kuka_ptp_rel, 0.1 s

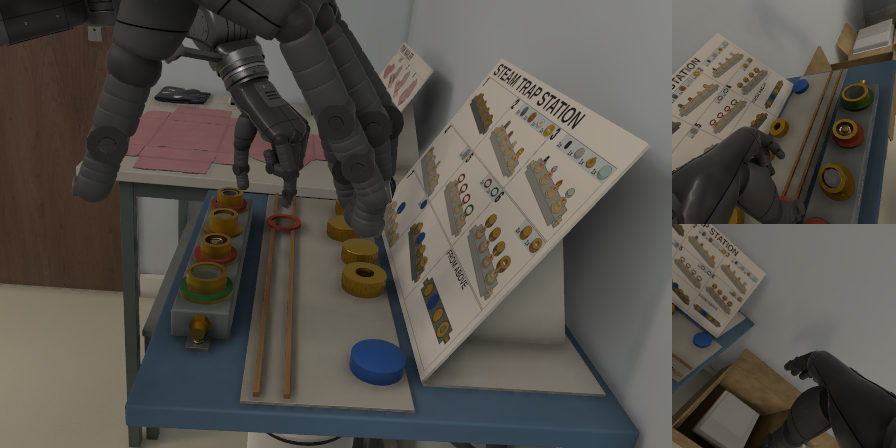R joints 106 60 -55 99 -101 105 -147, 473 -339 282, 0 0 -100, 100 0 0, 96, tips 15 -12 123, 21 106 124, 4 106 125, -13 107 122, -28 104 102. L joints 112 51 -101 106 93 -53 13, 508 150 87, 0 -1 -100, -73 68 0, 40, tips 15 -9 124, 15 -84 126, 6 -44 74, -10 -42 64, -22 -39 59. Torso joints 244. Base. Camera 478 -603 386, 15 90 -41, 99 -12 11

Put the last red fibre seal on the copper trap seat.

L: PTP_REL {A1 -0.58, A2 0.61, A3 -0.59, A4 -1.00, A5 -2.03, A6 -0.12, A7 2.06}
L: GRIP(39.4)
L: SET_ring({ring_x 0.0, ring_y 1.0, ring_z 0.2})
